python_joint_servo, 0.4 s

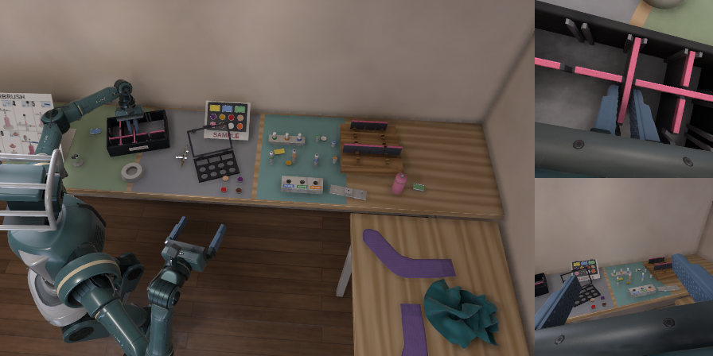R joints 30 76 33 113 -70 67 -14, 385 -356 1344, 82 57 -7, 56 -79 24, 110. L joints 69 66 -69 63 -76 99 -116, 447 467 888, -17 -39 -90, -92 39 0, 15. Torso joints 359. Base. Camera 202 -949 2424, 32 47 -82, 83 -56 -1
right.servo_j([0.526, 1.335, 0.578, 1.970, -1.226, 1.166, -0.240])
right.gripper.move(0.110)
left.servo_j([1.202, 1.159, -1.199, 1.105, -1.319, 1.736, -2.029])
left.gripper.move(0.015)
torso.move(0.359)
base.move(0.000, 0.000, 0.000)

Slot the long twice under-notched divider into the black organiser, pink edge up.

left.servo_j([1.310, 1.169, -1.158, 1.127, -1.323, 1.857, -1.939])
left.gripper.move(0.022)
